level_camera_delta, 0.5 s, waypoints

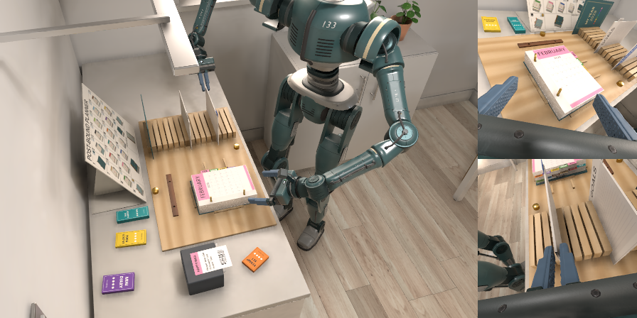R -122 1052 1433, 22 62 -75, -96 0 -28, 9. L 86 1050 889, -79 46 39, 41 -7 91, 110. Base. Camera 1199, 1 72 70, 100 -2 0

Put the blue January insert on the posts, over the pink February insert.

R503508490500500500501 L500500500 B500500500
